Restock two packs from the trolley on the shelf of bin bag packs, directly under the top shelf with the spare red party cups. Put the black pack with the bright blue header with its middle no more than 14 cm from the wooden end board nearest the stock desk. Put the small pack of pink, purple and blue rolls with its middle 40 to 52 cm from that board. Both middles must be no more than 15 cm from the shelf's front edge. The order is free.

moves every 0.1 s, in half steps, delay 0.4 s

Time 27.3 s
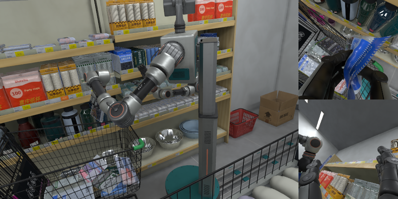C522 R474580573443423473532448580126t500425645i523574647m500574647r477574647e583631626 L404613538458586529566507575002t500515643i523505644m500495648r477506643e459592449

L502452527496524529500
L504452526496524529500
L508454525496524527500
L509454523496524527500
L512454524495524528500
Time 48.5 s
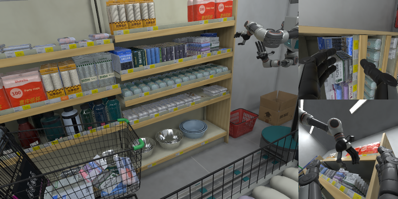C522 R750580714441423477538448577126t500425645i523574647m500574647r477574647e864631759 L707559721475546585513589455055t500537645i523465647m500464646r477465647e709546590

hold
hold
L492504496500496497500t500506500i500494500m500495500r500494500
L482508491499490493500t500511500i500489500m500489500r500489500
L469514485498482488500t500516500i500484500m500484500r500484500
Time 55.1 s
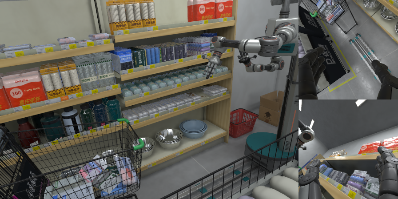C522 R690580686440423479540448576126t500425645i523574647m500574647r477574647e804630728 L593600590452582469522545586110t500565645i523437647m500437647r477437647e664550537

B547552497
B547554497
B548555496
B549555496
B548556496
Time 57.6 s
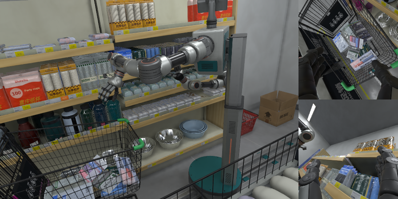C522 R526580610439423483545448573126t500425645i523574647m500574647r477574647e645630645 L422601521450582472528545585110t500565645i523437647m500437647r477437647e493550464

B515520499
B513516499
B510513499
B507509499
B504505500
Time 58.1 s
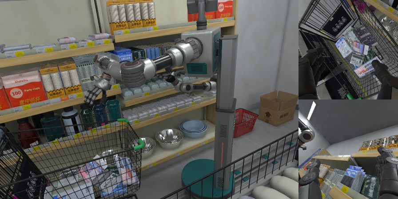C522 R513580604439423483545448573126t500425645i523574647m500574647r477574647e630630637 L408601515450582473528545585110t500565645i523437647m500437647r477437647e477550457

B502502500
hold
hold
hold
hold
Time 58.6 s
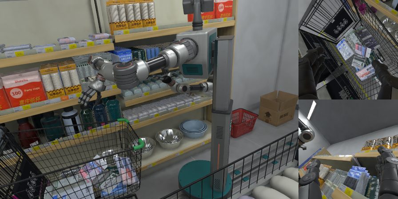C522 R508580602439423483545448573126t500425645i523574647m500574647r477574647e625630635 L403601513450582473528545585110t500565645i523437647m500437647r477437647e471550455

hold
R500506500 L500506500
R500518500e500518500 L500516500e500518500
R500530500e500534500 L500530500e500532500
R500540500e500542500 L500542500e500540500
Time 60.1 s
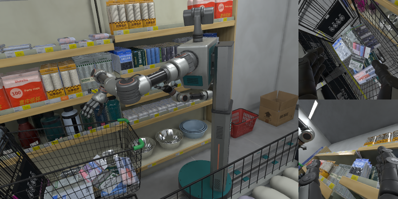C522 R508601602439423483545448573126t500425645i523574647m500574647r477574647e625650635 L403622513450582473528545585110t500565645i523437647m500437647r477437647e471570455

R500538500e500540500 L500540500e500540500
R500538500e500540500 L500538500e500540500
R500534500e499540498 L500534500e500538500
R500524500e500536497 L500522500e500530500
R500510500 L500510500
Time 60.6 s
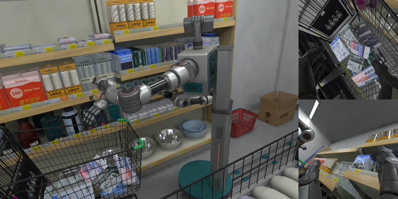C522 R508613602439423483545448573126t500425645i523574647m500574647r477574647e625661635 L403634513450582473528545585110t500565645i523437647m500437647r477437647e471581455

hold
L500500500
hold
hold
L498516501
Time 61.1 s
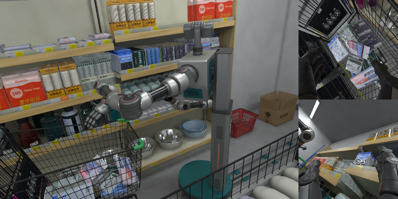C522 R508617602439423483545448573126t500425645i523574647m500574647r477574647e625668635 L403638513450582473528545585110t500565645i523437647m500437647r477437647e471587455

L500536503
L497560505
L496582508
L496598511
L495604510
L495604510
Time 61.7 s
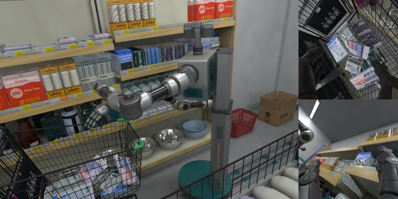C522 R508617602439423483545448573126t500425645i523574647m500574647r477574647e625668635 L403644513450582473528545585110t500565645i523437647m500437647r477437647e471590456

L498604510
L498600510
L496594508501500502500
L498582504
L500566503
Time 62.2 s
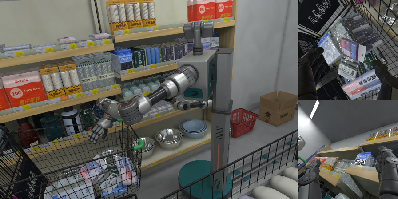C522 R508617602439423483545448573126t500425645i523574647m500574647r477574647e625668635 L402671516450582472528546584110t500565645i523437647m500437647r477437647e468600462

L501546502
L500528500
L500512500
hold
hold
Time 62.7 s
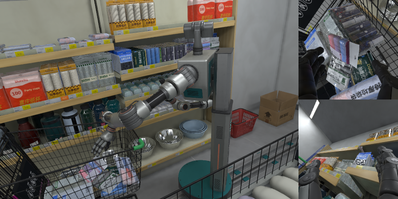C522 R508617602439423483545448573126t500425645i523574647m500574647r477574647e625668635 L401695517450582472528545585110t500565645i523437647m500437647r477437647e468609468

L494508500t500497501i500501500m500502500r500501500
L489520499498498501500t500491501i500507500m500508500r500507500
L482532497497498503500t500488501i500511500m500511500r500511500
L474540494497498503500t500490500i500511500m500511500r500511500
L474542491497498503500i500511500m500511500r500511500
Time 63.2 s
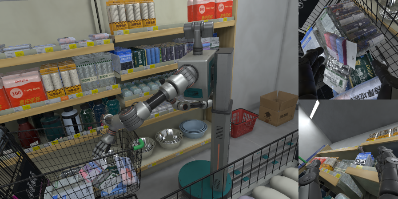C522 R508617602439423483545448573126t500425645i523574647m500574647r477574647e625668635 L401697517450582473528545585109t500564645i523437647m500437647r477437647e468610469

L478538493t500496500i500511500m500512500r500511500
L483530496t500495500i500511500m500512500r500511500
L489522496t500493500i500511500m500512500r500511500
L491512492t500491500i500512500m500512500r500512500
L490506488t500490500i500512500m500512500r500512500
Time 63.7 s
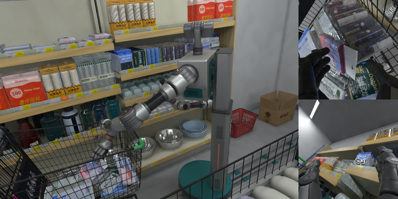C522 R508617602439423483545448573126t500425645i523574647m500574647r477574647e625668635 L395707515449580470525548584081t500553645i523453647m500454647r477453647e466616476

L487504482t500491500i500512500m500512500r500512500
L485504479t500490500i500506500m500506500r500506500
L485506479t500489499i500506499m500505499r500506499
L485508479t500488500m500503500
L485508479t500488500i500503500m500502500r500503500
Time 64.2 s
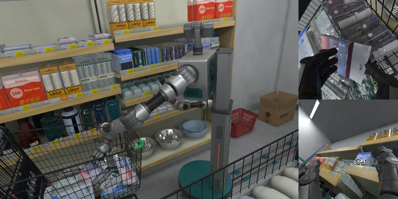C522 R508617602439423483545448573126t500425645i523574647m500574647r477574647e625668635 L391711512449580470525548584050t500541646i523472647m500474647r477472647e466617477

L485508479t500490498i500507499m500506499r500507499
L485510479t500479493i500514497m500514497r500514497
L486512480t500474489i500517495m500518495r500517495
L489516481t500481493i500512497m500513497r500512497
L490520479t500490497i500506499m500507499r500506499
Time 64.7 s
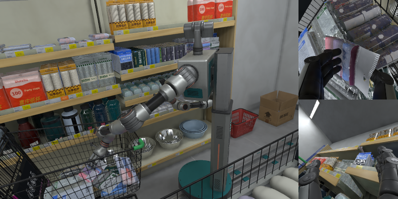C522 R508617602439423483545448573126t500425645i523574647m500574647r477574647e625668635 L387713507449580470525548584034t500529645i523477647m500477647r477477647e467618477

L493518480t500496500i500502501m500504500r500503501
L497516479t500498500i500501501m500502500r500501501
L500514479t500499500i500500501m500502500
L502512480t500498500r500501500
L503508485t500498500i500499501m500501501
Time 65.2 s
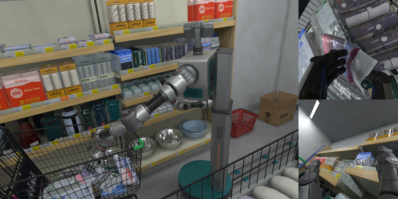C522 R508617602439423483545448573126t500425645i523574647m500574647r477574647e625668635 L384717501449580470525548584015t500520643i523488644m500487645r477488645e467619479

L504504486t500498500m500500501r500500501
Lt500498499
hold
L500504497500500500500t500497499
hold
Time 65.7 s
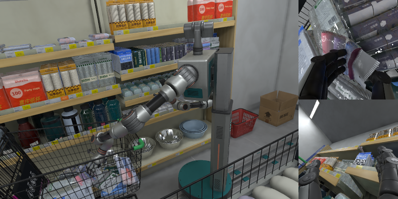C522 R508617602439423483545448573126t500425645i523574647m500574647r477574647e625668635 L385719497448580470525548584019t500525645i523487646m500488646r477488646e468620477

L500502497t500497499
hold
Lr500499500
hold
hold
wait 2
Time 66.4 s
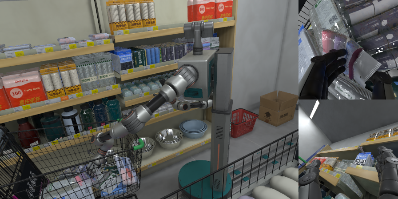C522 R508617602439423483545448573126t500425645i523574647m500574647r477574647e625668635 L385719497448580470525548584021t500527645i523487646m500488646r477486647e468620477

hold
hold
hold
hold
hold
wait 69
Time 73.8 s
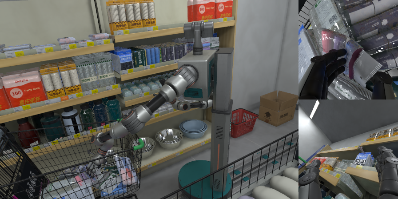C522 R508617602439423483545448573126t500425645i523574647m500574647r477574647e625668635 L385719497448580470525548584021t500527645i523487646m500488646r477486647e468620477

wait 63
L500504500491496505500t500494499i500501500r500502499
L500506500481492511500t500486496i500505498m500505498r500506498
L498506501478492511500t500476491i500511496m500510496r500511496
L498504501479492510500t500470486i500514494m500514494r500514494
L499502498485492507500i500512495e490506535
L499502498491496505500t500477489i500511496m500513495r500510496
L497500500495498504500
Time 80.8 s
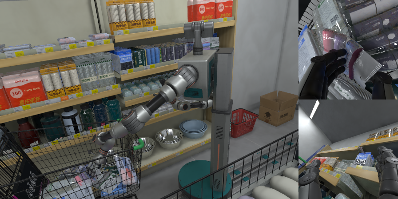C522 R508617602439423483545448573126t500425645i523574647m500574647r477574647e625668635 L385720497445574461519556580017t500523645i523488645m500489646r477489646e467622482

hold
L502500499i500508497m500513494r500509496
L502496499t500480490e494490500
L503490497m500513494e492482494
L506486498e497486487
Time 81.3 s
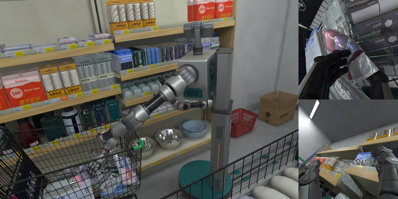C522 R508617602439423483545448573126t500425645i523574647m500574647r477574647e625668635 L385720497443567452513565575005t500514641i523496643m500491645r477495644e466624487

L506482498m500514494
L507478496i500508497
L509478498t500479490
L509478498r500509497
L507480499
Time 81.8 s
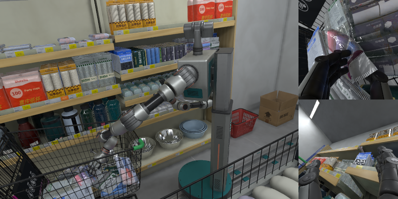C522 R508617602439423483545448573126t500425645i523574647m500574647r477574647e625668635 L386717497443567452513565575004t500514642i523497643m500492645r477496644e465620485

L506482500m500515494
L504486499t500478489i500508497r500509496
L503490500
Lm500516493
Lt500477488i500509496
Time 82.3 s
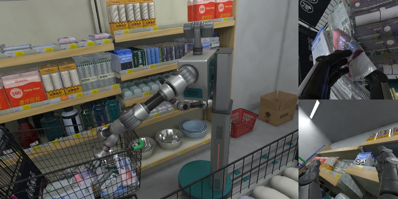C522 R508617602439423483545448573126t500425645i523574647m500574647r477574647e625668635 L388712497443567452513565575005t500514642i523498643m500492646r477497644e465617480

Lr500509496
hold
hold
hold
hold
Lm500517492
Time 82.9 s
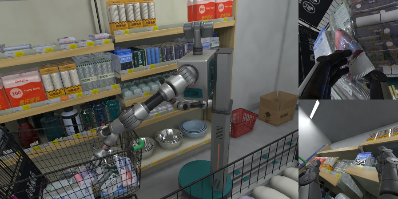C522 R508617602439423483545448573126t500425645i523574647m500574647r477574647e625668635 L388710497444567452513565575004t500514643i523499644m500492647r477498644e465616479

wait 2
L501494502
L501488504
L501482507
L502474509
L502466512
L502458514
L503448513
L506440510i500509496r500508496
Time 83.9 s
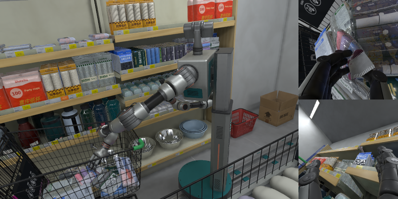C522 R508618602439423483545448573126t500425645i523574647m500574647r477574647e625668635 L388706498444567452513565575004t500514643i523499644m500492647r477498644e465614478

L505434506r500508496
L504428505m500518492
L503424503503500497500t500483491r500509496
L499420498505502496500m500519491
L498416494505502496500
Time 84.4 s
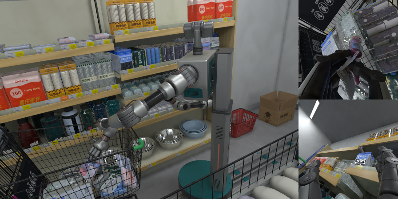C522 R508617602439423483545448573126t500425645i523574647m500574647r477574647e625668635 L389690501443567452513565575000t500507640i523499644m500491648r477500644e464607473

L496414493506502495500t500483491i500508496
L495412491508504494500i500508496
L495412491509504495500t500483491m500520490r500506497
L495412491507502496500
L495412491507502496500t500485492i500507496m500521490
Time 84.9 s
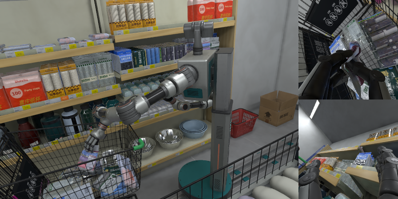C522 R508617602439423483545448573126t500425645i523574647m500574647r477574647e625668635 L389667500445572457517560578000t500507640i523501643m500490648r477503643e467596463

L495412491509504495500r500507496
L495414491506504495500t500488494i500507497m500524489
L495418491506502495500r500508496
L495426494507502496500
L498446494i500508496
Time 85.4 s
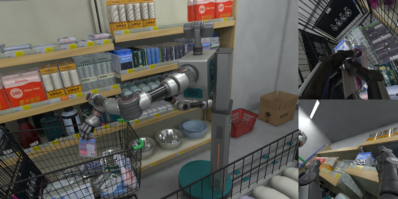C522 R508617602439423483545448573126t500425645i523574647m500574647r477574647e625668635 L388645498447577464522553582000t500500637i523503643m500487650r477503643e471587455

L499468496502502499500t500488494m500525489
L499484498502500499500
Lr500508496
L498500501500500500500t500487493i500507496m500526488
hold
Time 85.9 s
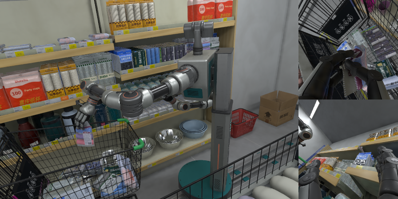C522 R508617602439423483545448573126t500425645i523574647m500574647r477574647e625668635 L387628496448580469525549584000t500501638i523504643m500488650r477504643e473582452

hold
Li500506497
Lm500527487
hold
hold
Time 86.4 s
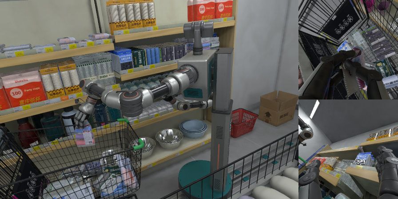C522 R508617602439423483545448573126t500425645i523574647m500574647r477574647e625668635 L387628496448580469525548584000t500500638i523506642m500487651r477505643e473582453

Lr500507496
Lt500488494
Lm500527487
Lr500506497
Lt500486492
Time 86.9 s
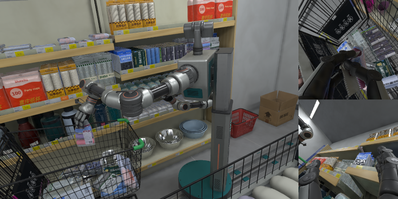C522 R508617602439423483545448573126t500425645i523574647m500574647r477574647e625668635 L387628496448580469525548584000t500500638i523507642m500488651r477506642e473582453

Li500504498m500528487
Lr500505497
hold
Lr500508496
Li500505497
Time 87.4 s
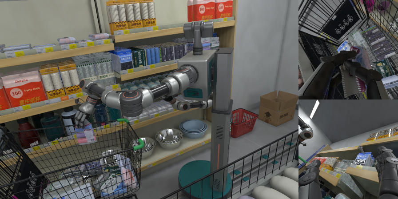C522 R508617602439423483545448573126t500425645i523574647m500574647r477574647e625668635 L387628496448580469525548584000t500500639i523509642m500487651r477506643e473582453

hold
hold
L503498500
hold
hold
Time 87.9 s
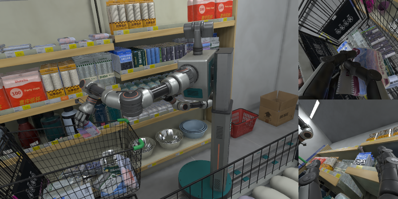C522 R508617602439423483545448573126t500425645i523574647m500574647r477574647e625668635 L387628496448580469525548584000t500500638i523508642m500486651r477507643e473582453

hold
hold
hold
hold
hold
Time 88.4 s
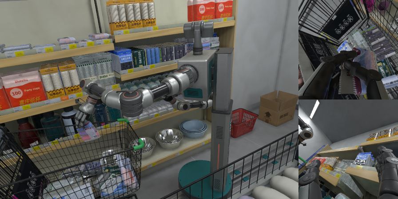C522 R508617602439423483545448573126t500425645i523574647m500574647r477574647e625668635 L387628496448580469525549584000t500500638i523509641m500486651r477508643e473582452

hold
hold
hold
hold
hold
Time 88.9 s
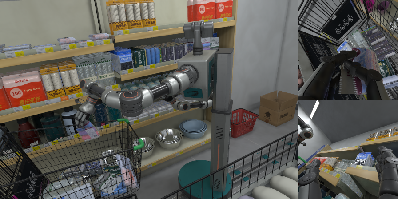C522 R508617602439423483545448573126t500425645i523574647m500574647r477574647e625668635 L387628496448580469525548584000t500500638i523509642m500486651r477508642e473582452

hold
hold
hold
hold
hold
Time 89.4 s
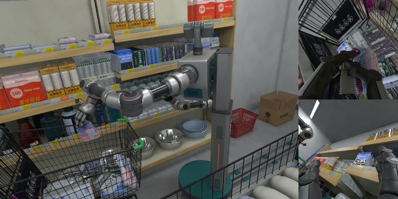C522 R508617602439423483545448573126t500425645i523574647m500574647r477574647e625668635 L387628496448580469525548584000t500500638i523509642m500486651r477509642e473582452

hold
hold
hold
hold
hold
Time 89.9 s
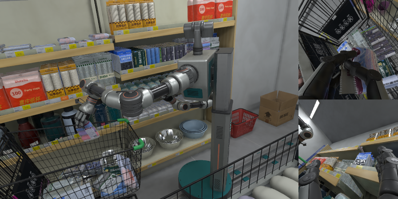C522 R508617602439423483545448573126t500425645i523574647m500574647r477574647e625668635 L387628496448580469525548584000t500500638i523509641m500486651r477509642e473582452

hold
hold
hold
hold
hold
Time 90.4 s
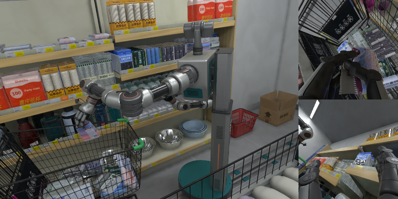C522 R508617602439423483545448573126t500425645i523574647m500574647r477574647e625668635 L387628496448580469525548584000t500500638i523509641m500486651r477509642e473582452

hold
hold
hold
hold
hold
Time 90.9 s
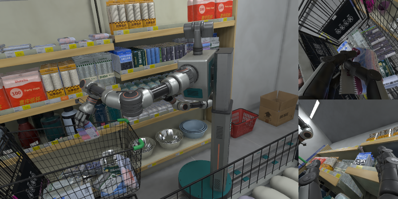C522 R508617602439423483545448573126t500425645i523574647m500574647r477574647e625668635 L387628496448580469525548584000t500500638i523509641m500486651r477509642e473582452

hold
hold
hold
hold
hold
